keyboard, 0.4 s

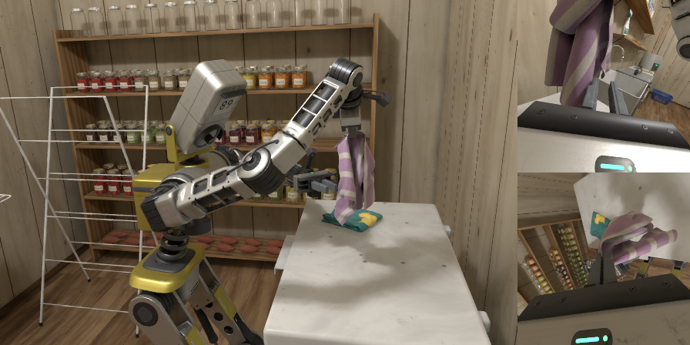R 236 257 1147, 21 77 60, -10 63 -77, 2. L 181 425 1181, 37 -8 -92, -93 0 -37, 19. Base. Camera 1535, -1 30 95, 100 4 0

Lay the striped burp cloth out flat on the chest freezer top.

R> x2 L> d10 r3 s29 q2
